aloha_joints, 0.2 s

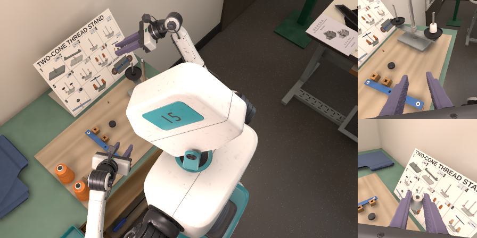R joints 36 29 13 100 -118 92 -27, 600 -304 296, 68 51 -52, 60 -80 -1, 27. L joints 24 33 -42 131 -128 70 -5, 378 -16 144, 27 -70 -65, -93 -36 0, 42. Torso joints 394. Base. Camera -78 318 1334, 25 -41 -88, -84 -54 1
[0.424, 0.581, -0.736, 2.291, -2.237, 1.217, -0.095, 0.33, 0.625, 0.505, 0.222, 1.746, -2.064, 1.601, -0.472, 0.21, 0.394, 0.000, 0.000, 0.000]

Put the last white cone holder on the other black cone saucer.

[0.422, 0.581, -0.737, 2.290, -2.238, 1.215, -0.096, 0.33, 0.544, 0.506, 0.271, 1.696, -2.050, 1.551, -0.586, 0.11, 0.395, 0.000, 0.000, 0.000]
